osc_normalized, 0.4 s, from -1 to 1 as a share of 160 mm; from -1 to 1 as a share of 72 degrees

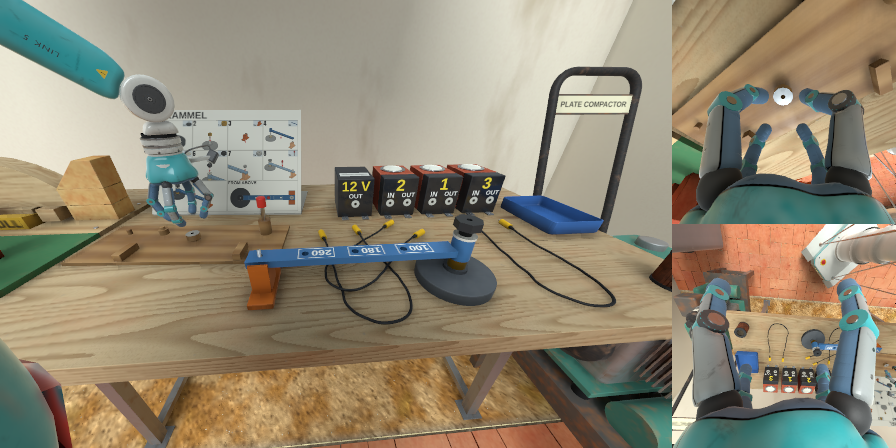R 422 -268 415, 0 0 -100, 0 100 0, 126, tips 0 -73 123, 72 0 123, 0 72 123, -72 0 123. L 312 563 73, 0 0 -100, 75 -67 0, 48, tips 0 31 123, 31 0 123, 0 -31 123, -31 0 123. Base. Head 36 28. Camera 150 54 278, 71 52 -47, 59 -81 0

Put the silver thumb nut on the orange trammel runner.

[0.000, 0.000, 0.000, 0.000, 0.000, 0.000, -1.00, 0.000, 0.000, 0.000, 0.000, 0.000, 0.000, 0.000, 0.000, 0.000, 0.000, 0.000, 0.000, 0.006, 0.002, -0.039, 0.000, 0.000, 0.000, 0.31, 0.000, -0.019, 0.000, -0.027, 0.000, -0.006, 0.000, 0.019, 0.000, 0.019, 0.000, 0.000, 0.000, 0.000, 0.000, 0.000, 0.000]
